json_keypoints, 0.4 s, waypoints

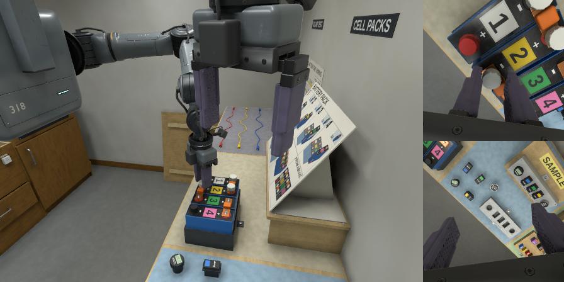R 604 -217 454, 2 6 -100, 85 -53 -1, 94. L 471 92 133, 1 0 -100, 70 -71 0, 30. Base. Camera 621 -468 563, -19 87 -45, 98 20 -2
{"right": {"points": [601.5, -224.4, 573.7, 555.4, -187.4, 454.7, 652.3, -247.4, 453.1]}, "left": {"points": [470.0, 91.8, 252.5, 488.6, 74.2, 132.6, 453.1, 110.0, 132.5]}, "base": [0.0, 0.0, 0.000]}

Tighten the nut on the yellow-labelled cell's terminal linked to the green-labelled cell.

{"right": {"points": [601.3, -224.4, 572.7, 555.1, -187.4, 453.7, 652.1, -247.3, 452.1]}, "left": {"points": [470.0, 91.8, 250.9, 495.0, 97.0, 131.0, 445.3, 88.3, 130.9]}, "base": [0.1, 0.2, 0.000]}
